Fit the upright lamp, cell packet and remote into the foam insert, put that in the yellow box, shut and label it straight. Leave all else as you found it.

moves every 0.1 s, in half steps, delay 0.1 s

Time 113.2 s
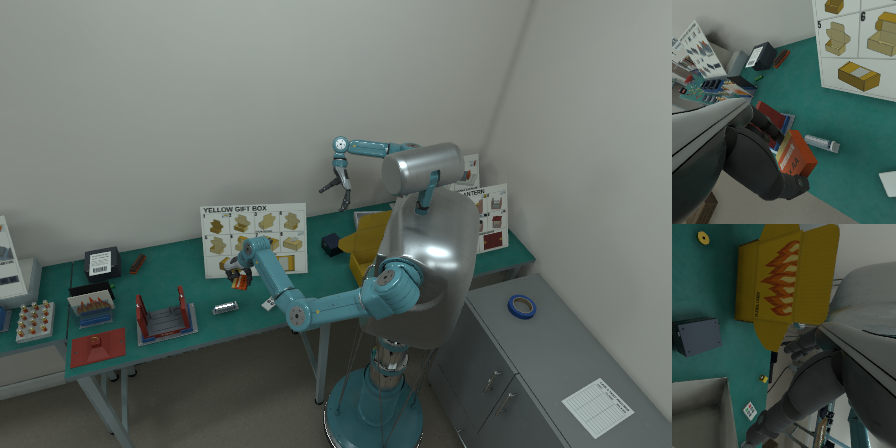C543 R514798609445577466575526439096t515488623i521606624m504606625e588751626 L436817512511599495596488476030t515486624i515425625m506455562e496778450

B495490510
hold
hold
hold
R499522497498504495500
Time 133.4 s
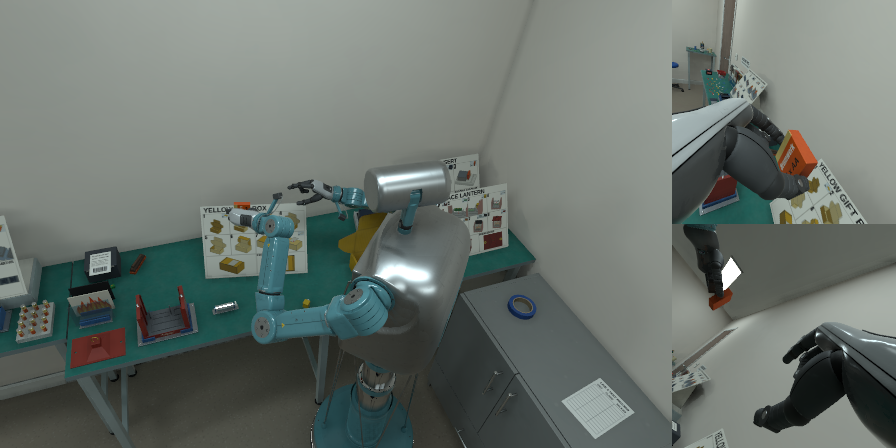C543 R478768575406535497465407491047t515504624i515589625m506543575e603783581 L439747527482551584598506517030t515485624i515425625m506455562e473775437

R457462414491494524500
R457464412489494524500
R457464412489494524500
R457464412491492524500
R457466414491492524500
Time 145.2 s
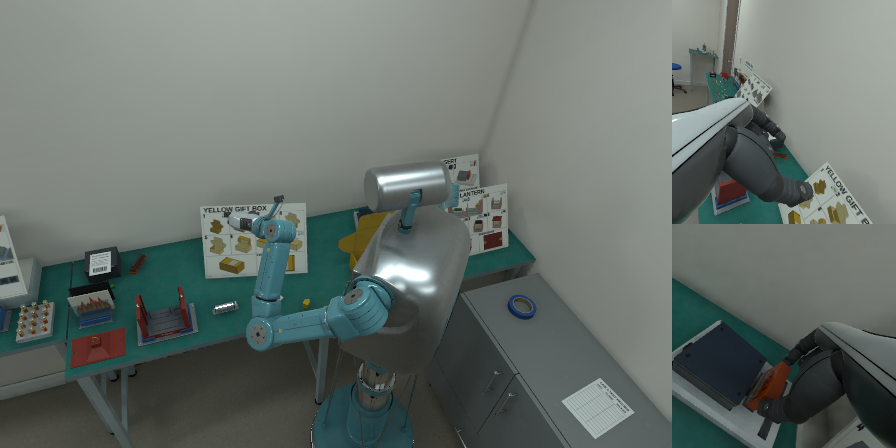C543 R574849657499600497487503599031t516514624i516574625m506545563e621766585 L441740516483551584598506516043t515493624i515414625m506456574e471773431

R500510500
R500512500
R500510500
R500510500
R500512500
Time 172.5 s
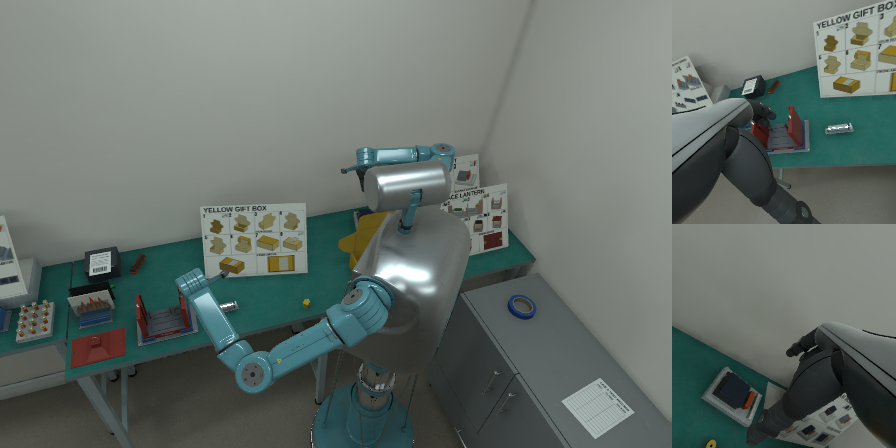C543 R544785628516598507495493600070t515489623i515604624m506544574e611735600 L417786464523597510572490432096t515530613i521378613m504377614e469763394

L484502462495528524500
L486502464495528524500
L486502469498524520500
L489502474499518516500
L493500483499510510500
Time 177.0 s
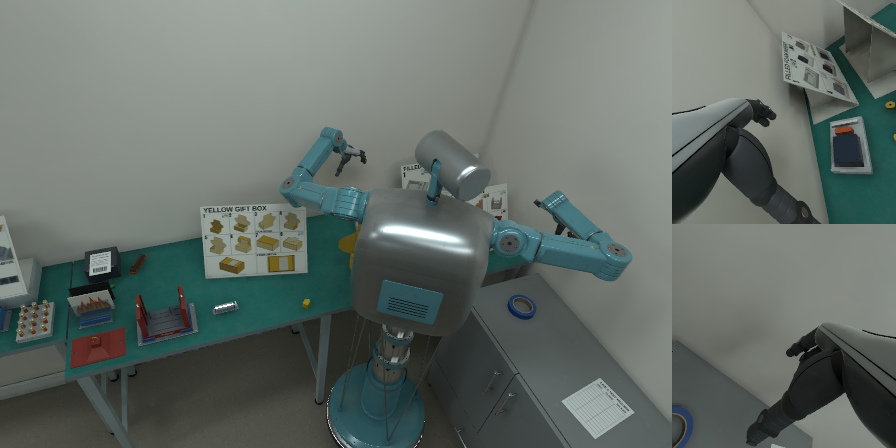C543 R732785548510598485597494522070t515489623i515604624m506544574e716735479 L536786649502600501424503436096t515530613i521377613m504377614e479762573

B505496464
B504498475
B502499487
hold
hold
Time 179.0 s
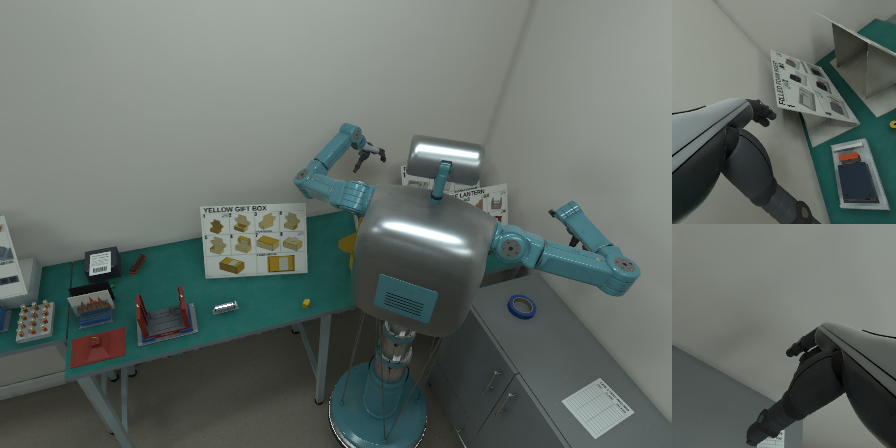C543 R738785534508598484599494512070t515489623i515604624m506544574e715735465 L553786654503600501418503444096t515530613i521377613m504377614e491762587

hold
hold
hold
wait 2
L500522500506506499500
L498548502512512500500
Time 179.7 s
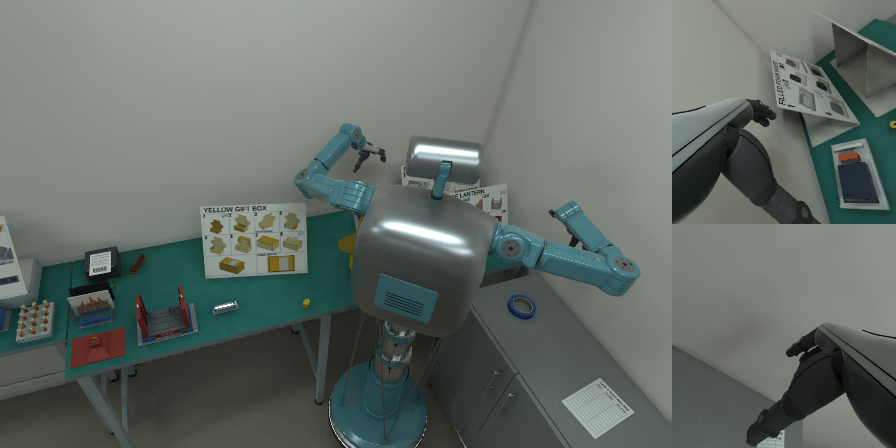C543 R738785534508598484599494512070t515489623i515604624m506544574e715735465 L553787654503600502417503444096t515530613i521377613m504377614e491762587

L498574502520516500500
L500590502524520499500
L506600499528524499500
L510602499528526499500
L516602496528524499500
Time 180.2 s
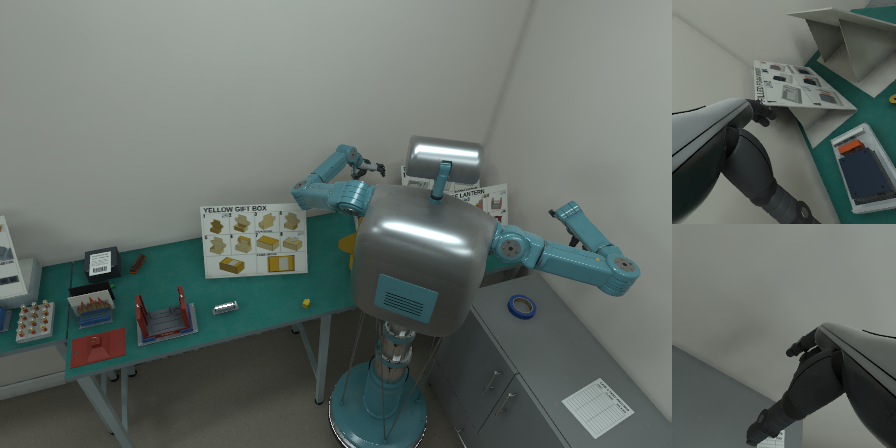C543 R738785534508598484599494512070t515489623i515604624m506544574e715735465 L554808655505598521409513461096t515530613i521377613m504377614e489770580

L521602493528524499500
L523602491526524501500
L521600493524522501500
L516588496518516500500
L510574497512508500500
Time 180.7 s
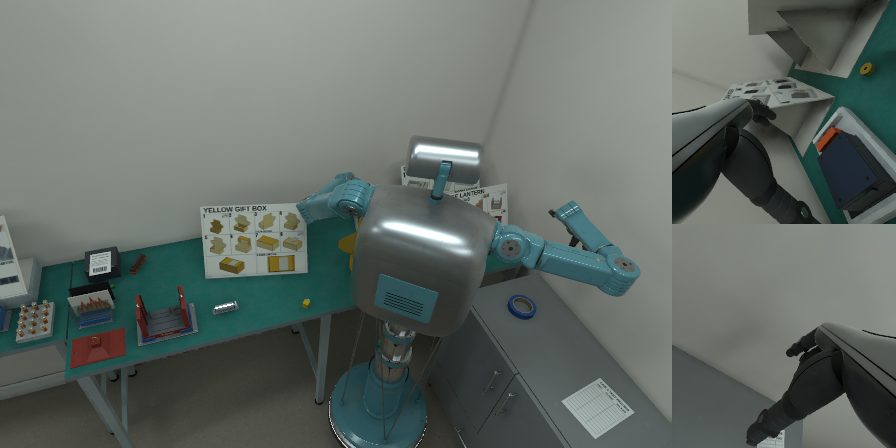C543 R738785534508598484599494512070t515489623i515604624m506544574e715735465 L560835654513590541403520485096t515530613i521377613m504377614e494781573

L504560498506504501500
L502548498
L502526500
L500508500
hold
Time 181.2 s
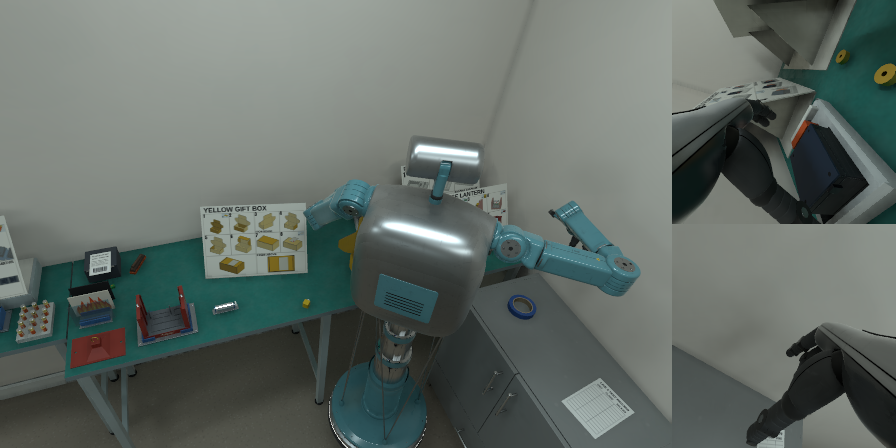C543 R738785534508598484599494512070t515489623i515604624m506544574e715735465 L561847654514589544403521489096t515530613i521377613m504377614e501787571

hold
hold
L500516502
L500530504
L500536504
L500534502502500498500
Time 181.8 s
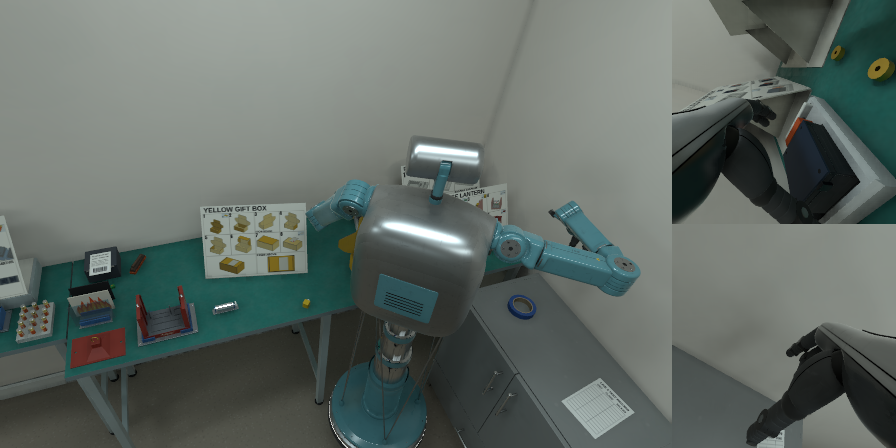C543 R738785534508598484599494512070t515489623i515604624m506544574e715735465 L560851654514589544403521488096t515530613i521377613m504377614e504788572

L500534500
L500534500500500500500
L500532500
L500528500
L500518500
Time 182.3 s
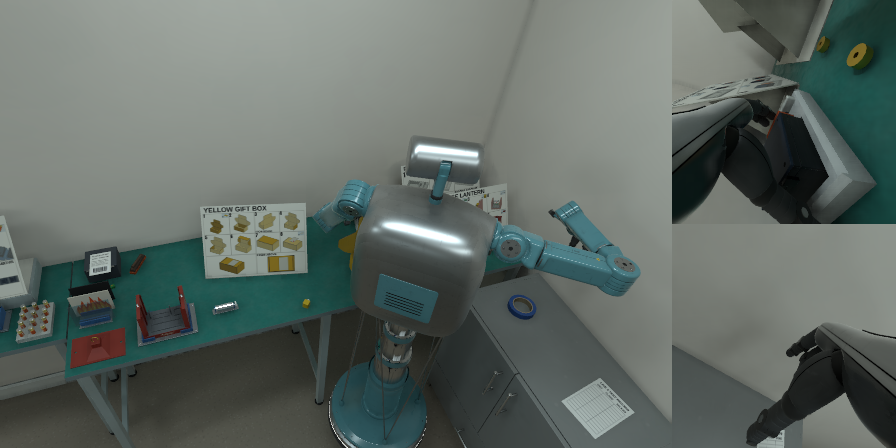C543 R738785534508598484599493512070t515489623i515604624m506544574e715735465 L561860654514589544403521489096t515530613i521377613m504377614e511790572

hold
hold
Lt500501499i500502501m500503502
Li500504503m500505503
Li500501502m500505504
Lt501501500i500498499m500504504
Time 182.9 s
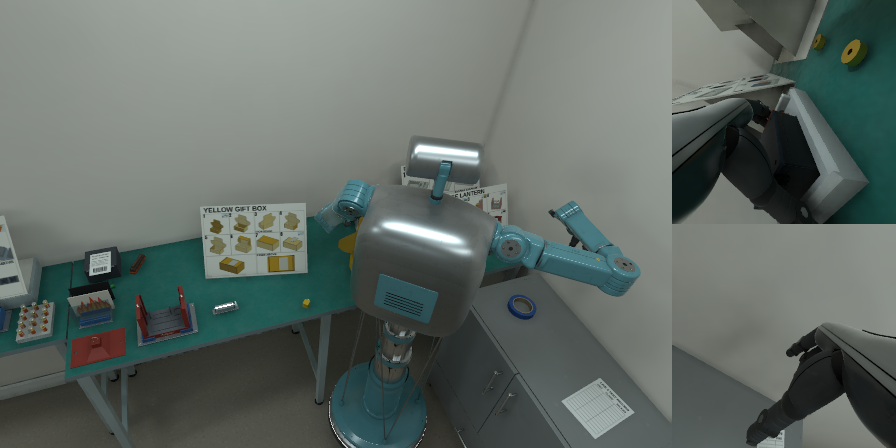C543 R738785534508598484599494512070t515489623i515604624m506544574e715735465 L560861654514589544403521489096t514531611i521379614m504380616e512790573

Lm500504503
Lm500505503
Lm500506503
Lt500499501i500501501m500501500
Lt500494504i500504503m500501500
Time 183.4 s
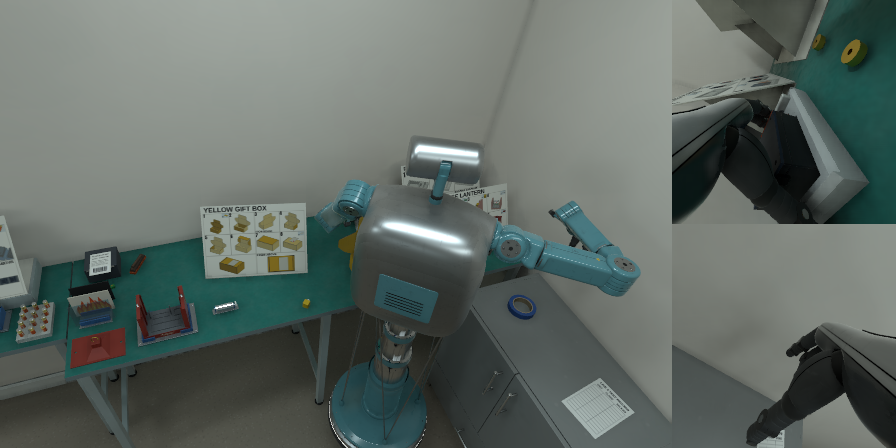C543 R738785534508598484599494512070t515489623i515604624m506544574e715735465 L561861654514589544403521489096t515532611i521377613m504385621e512790573

Lt501487507i500509504m500504500
Lt502480509i500514505m500509501
Lt502483507i500512505m500510502
Lt501484506i500512505m500512503
Lm500512503
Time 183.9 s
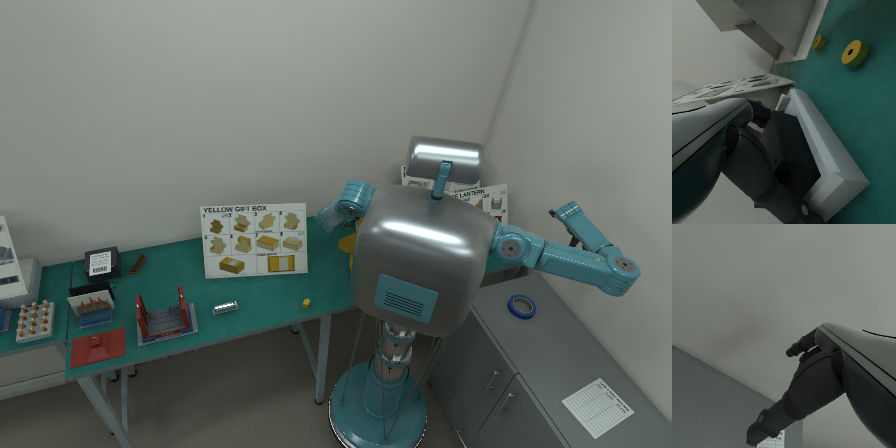C543 R738785534508598484599494512070t515489623i515604624m506544574e715735465 L561861654514589544403521489096t515522617i521385616m504387620e512790573

Lt501484505i500511505m500513503
L498504500m500512503
hold
Lt500484505i500512504
Lt499485505
hold
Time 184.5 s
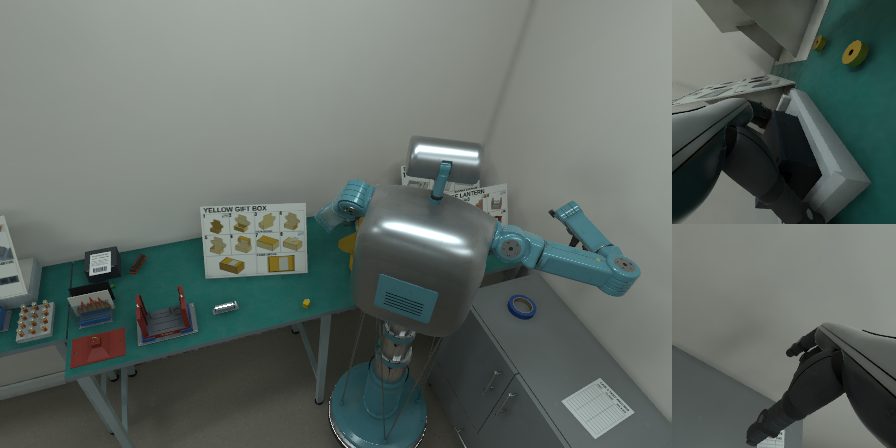C543 R738785534508598484599494512070t515489623i515604624m506544574e715735465 L561861655515589544403522489096t515522617i521386617m504388622e513790573

Li500511504m500512502
hold
Lm500512502
hold
Lt499486504
hold
Lm500513502
hold
Lt499487504
hold
hold
hold
Lt499488504i500511505
hold
Li500512505
Lt499488504
hold
Lt499489504m499513503
hold
hold
Lm500513502
hold
hold
hold
hold
hold
Li500513504
hold
Li500512504
hold
Lm500513502
hold
hold
hold
Lm499514502
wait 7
L496482500i500512504
L498458500
L502432500502500502500t497488504i500511504m500513502
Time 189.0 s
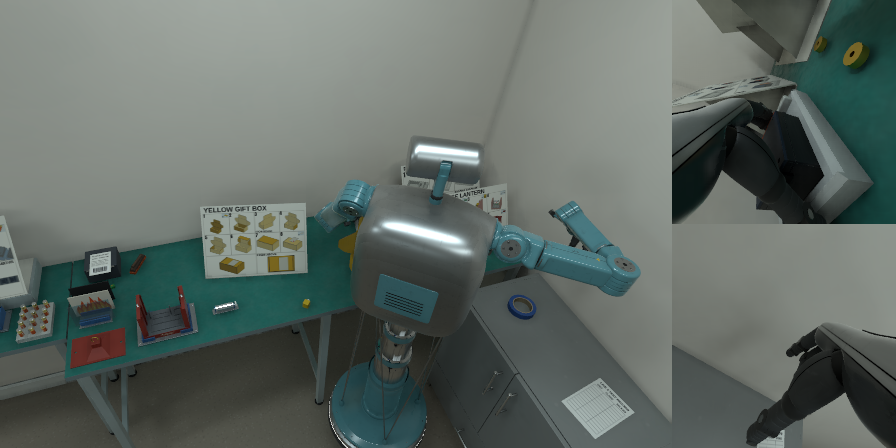C543 R738785534508598484599494512070t515489623i515604624m506544574e715735465 L561860654515589543403521489096t516523617i521387618m504390623e511790573

L505422491500504500500t497487504i500509503
L512410480500508500500e437470498
L517402472500512498500
L518398468500512498500
L518396468500514498500m501513502
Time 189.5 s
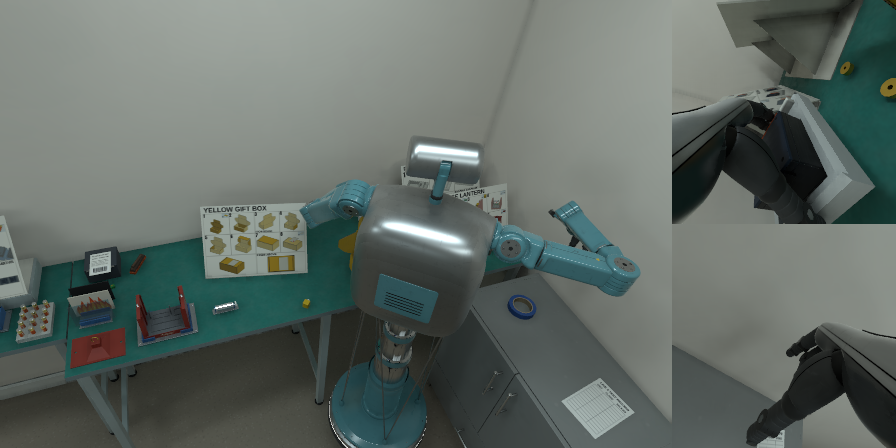C543 R738785534508598484599494512070t515489623i515604624m506544574e715735465 L563839651516589543402521494096t515524617i522388619m504390623e496784571

L520396469500514498500
L520396469500514498500
L518396469498514498500
L518396469498514500500
L522400467498516500500i499510503
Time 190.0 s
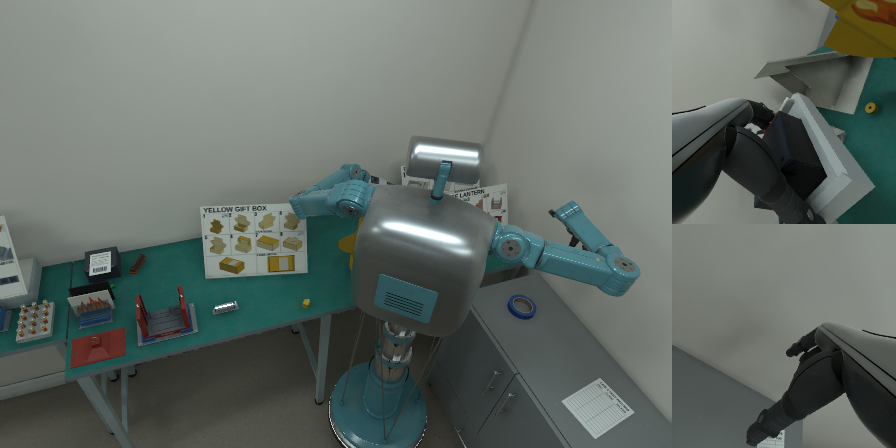C543 R738785534508598484599494512070t515489623i515604624m506544574e715735465 L568812642521589541402521506096t515524617i522388619m505390623e487775573

L528408462500518498500
L535420457500522498500
L542430450498526498500i499509503m500513502
L551444443498530498500
L559456436498534498500t498487504
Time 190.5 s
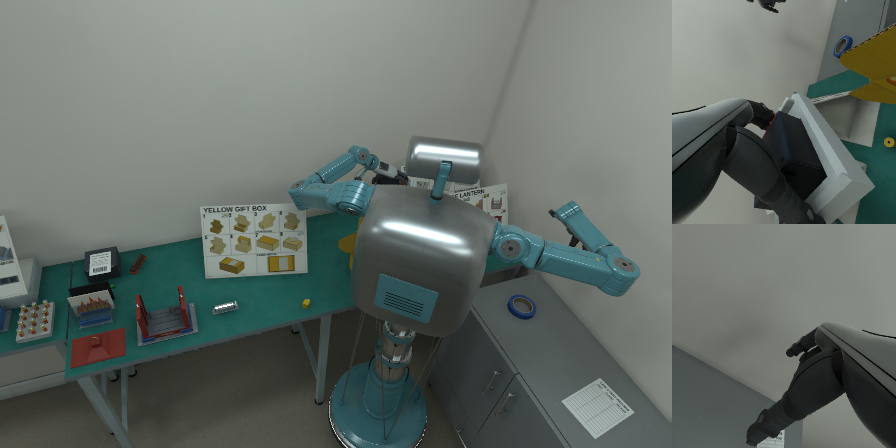C543 R738785534508598484599493512070t515489623i515604624m506544574e715735465 L576789631528589536405521523096t515524617i522389619m505390623e487768579

L564464432498538500500
L566466431500538500500
L564468434500536498500
L561470436498536498500
L550476449498528500500
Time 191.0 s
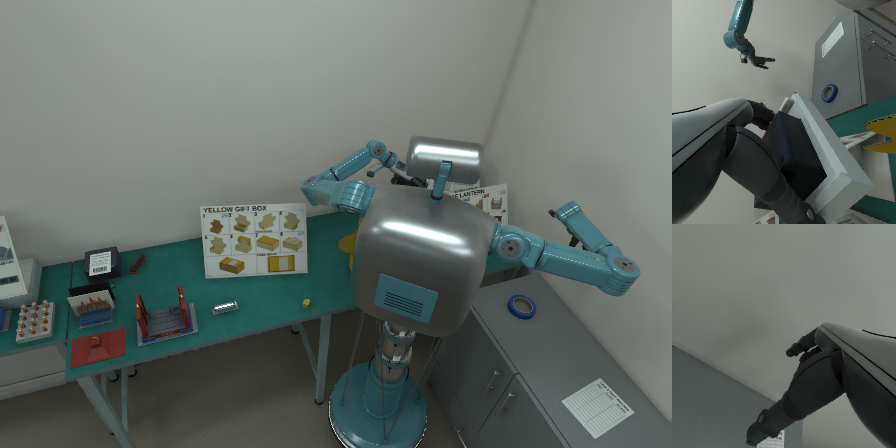C543 R738785534508598484599493512070t515489623i515604624m506544574e715735465 L593779613539589525418521552096t515524617i522388619m504390623e499769587

L536482465498520500500
L518490482
L505496493500504498500
hold
hold
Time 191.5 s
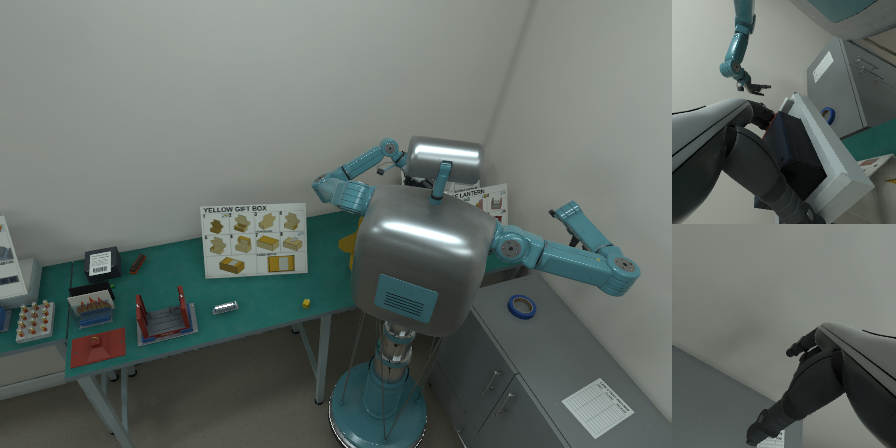C543 R738785534508598484599494512070t515489623i515604624m506544574e715735465 L601775605542589518427521565096t515524617i522388619m504390623e507769591

hold
Li499510504
hold
B499500502
B493497511
B485493525
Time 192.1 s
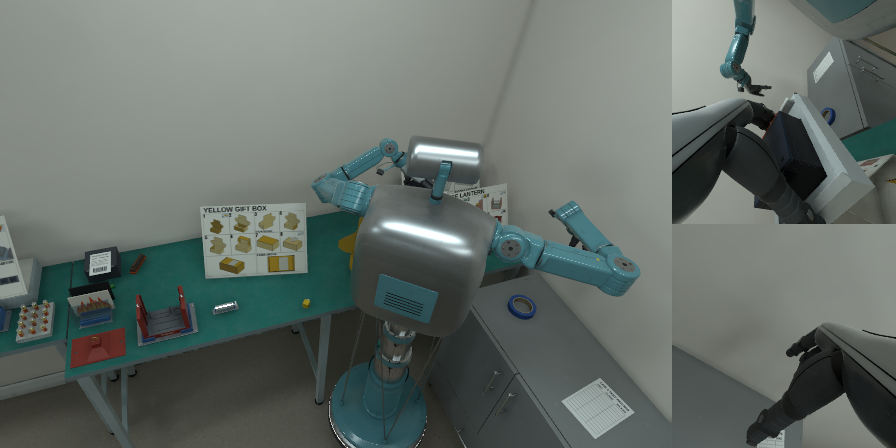C543 R738785534508598484599494512070t515489623i515604624m506544574e715735465 L601775605542589518427522565096t515524617i521388619m504390623e507769591

B476489540
Lt499487504 B468486552
B462483562
B459481568
Li498511503 B458480570
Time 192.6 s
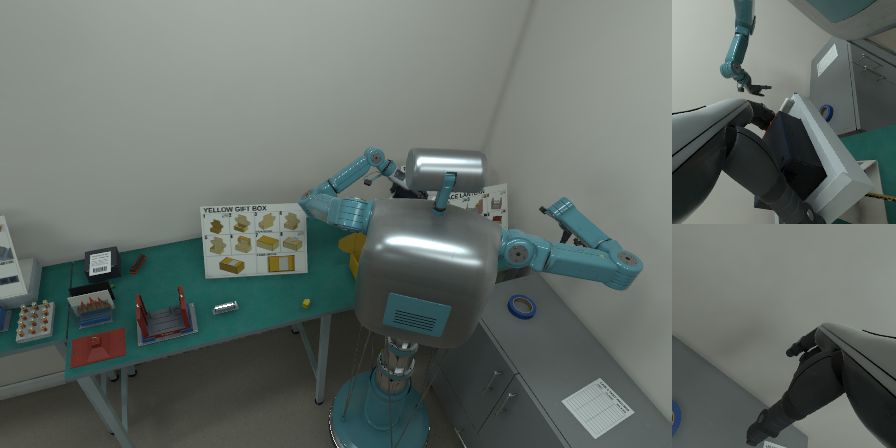C543 R732785543511598486596493528070t515489623i515604624m506544574e721735472 L585775591539589524417522552096t515524617i521388619m504390623e495769562

B458481568
Li499511503 B462482564
Lt498487504m501513502 B467485555
Lt497487504 B474488544
B482492530
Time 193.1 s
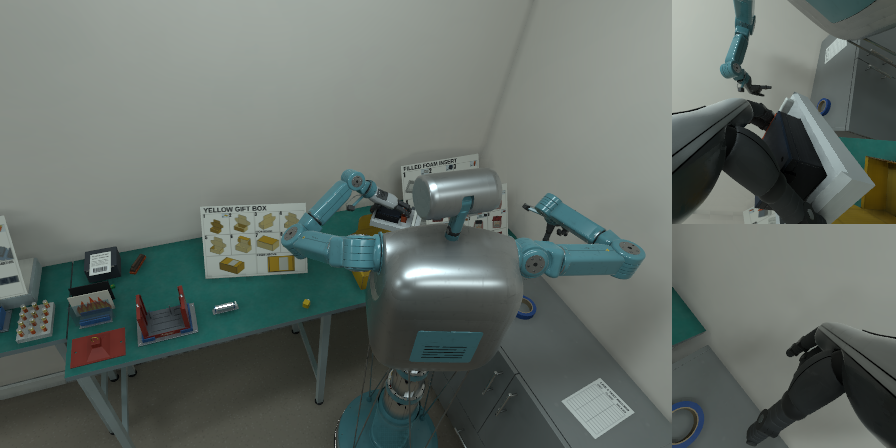C543 R721785554514598489586493551070t515489623i515604624m506544574e727735483 L567775564532589533407522530096t516524617i521388619m504390623e486769514

B492496514
hold
hold
hold
hold
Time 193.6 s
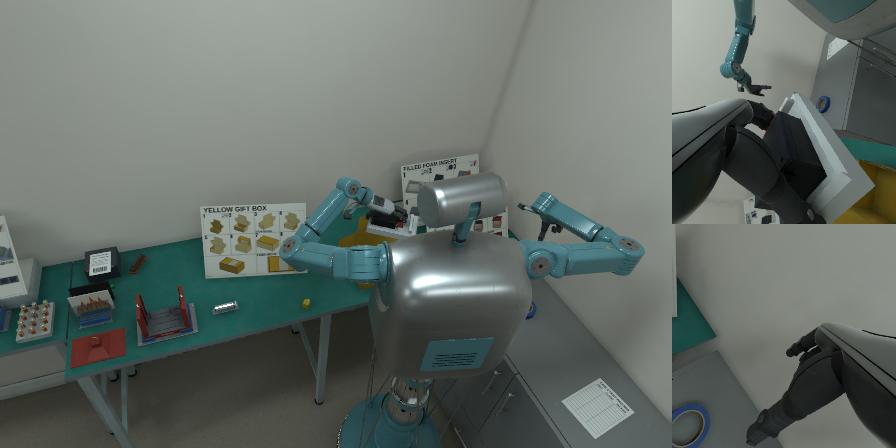C543 R718785557515598490583494556070t515489623i515604624m506544574e728735485 L564775559530589535406522525096t516524617i521388619m505390623e486769504

hold
hold
hold
L500500500
L500506500500498500500
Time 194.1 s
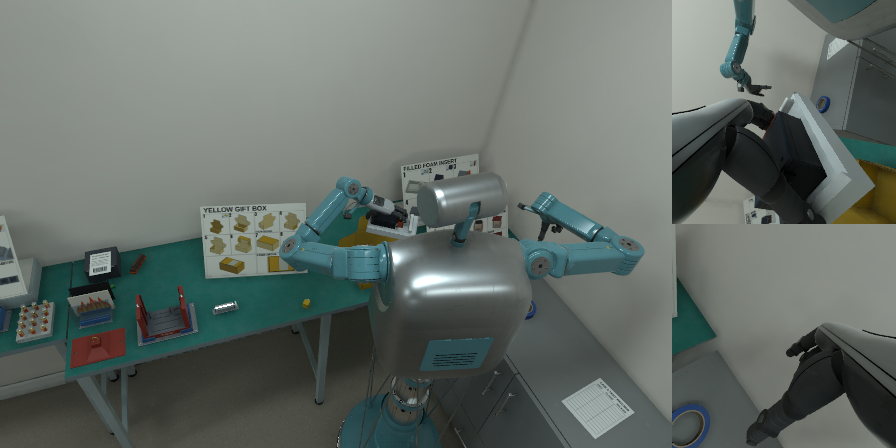C543 R718785557515598490583494556070t515489623i515604624m506544574e728735485 L564775558530589535406522525096t516524617i521388619m505390623e486769504

L504518501498490499500
L506536506498480499500
L507552509496472499500t497487504
L509562510496466499500
L512566509496462499500
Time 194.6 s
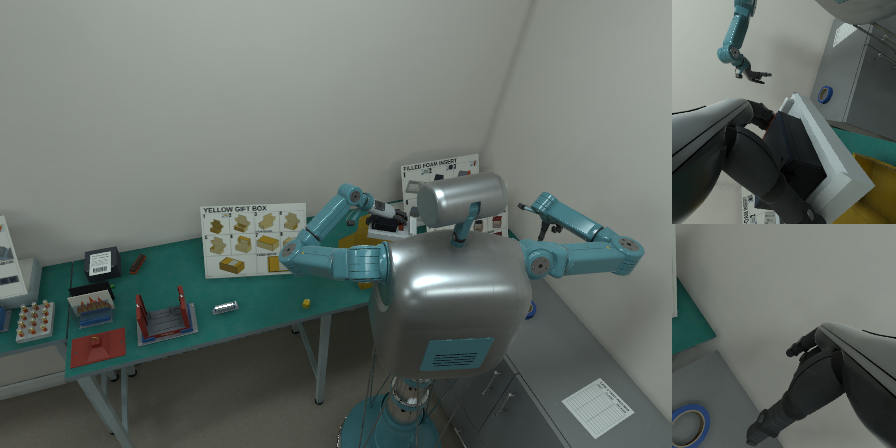C543 R718785557515598490583494556070t515489623i515604624m506544574e728735485 L565783560525590537403522512096t516524617i521388619m505390623e486773500

L511568510494462498500
L511568510494464498500
L510572512496466499500
L507576515498470499500
L502584518498478499500
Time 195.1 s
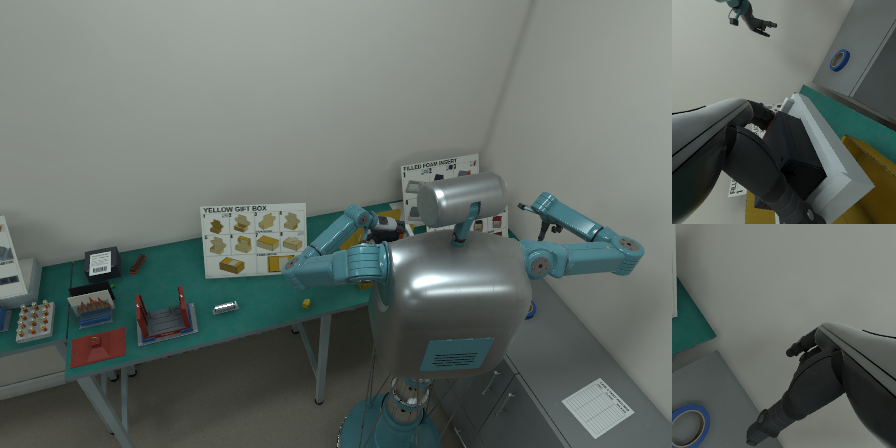C543 R718785557515598490583494556070t515489623i515604624m506544574e728735485 L567801563513591539405523479096t515524617i521388619m505390623e489782493

L496590522498488499500
L493592525500494500500
L491586524
L491572524
L493556521
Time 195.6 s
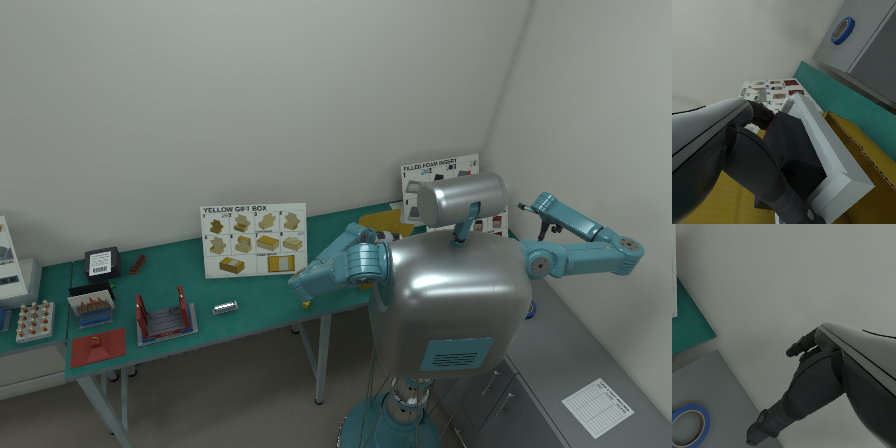C543 R718785557515598490583494556070t515489623i515604624m506544574e728735485 L566825569509592539408523467096t515524617i521388619m505390623e495789488

L494536517
L495516509
hold
hold
hold
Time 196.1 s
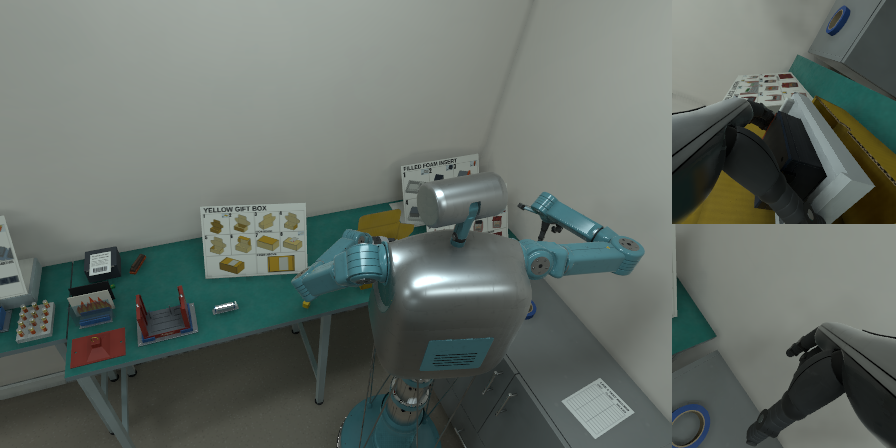C543 R718785557515598490583494556070t515489623i515604624m506544574e728735485 L565833572509592539408523468096t515524617i521388619m505390623e497789490

L500500500
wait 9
Li500511504
hold
hold
hold
